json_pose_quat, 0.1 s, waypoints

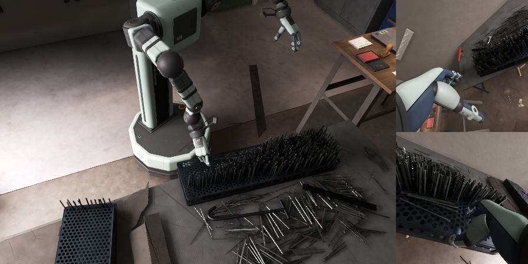R 524 -244 69, 31 28 -91, 66 -75 -1, 20, tips 14 20 90, 13 70 93, 5 37 63, -8 34 56. L 504 222 409, 0 0 -100, -100 0 0, 81, tips 13 10 103, 18 -89 104, 3 -89 105, -11 -90 102. Base. Camera 987 -880 1161, -42 49 -76, 73 68 4
{"right": {"position": [0.524, -0.244, 0.069], "rotation": [0.078, -0.914, -0.346, -0.199], "gripper": 0.020, "thumb": [0.014, 0.020, 0.090], "index": [0.013, 0.070, 0.093], "middle": [0.005, 0.037, 0.063], "ring": [-0.008, 0.034, 0.056]}, "left": {"position": [0.504, 0.222, 0.409], "rotation": [0.001, 0.707, -0.707, -0.001], "gripper": 0.081, "thumb": [0.013, 0.010, 0.103], "index": [0.018, -0.089, 0.104], "middle": [0.003, -0.089, 0.105], "ring": [-0.011, -0.090, 0.102]}, "base": [0.000, 0.000, 0.000]}

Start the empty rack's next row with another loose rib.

{"right": {"position": [0.524, -0.243, 0.069], "rotation": [0.080, -0.913, -0.349, -0.196], "gripper": 0.008, "thumb": [0.015, 0.027, 0.090], "index": [0.014, 0.056, 0.092]}, "left": {"position": [0.504, 0.221, 0.409], "rotation": [0.000, 0.707, -0.707, 0.000]}}
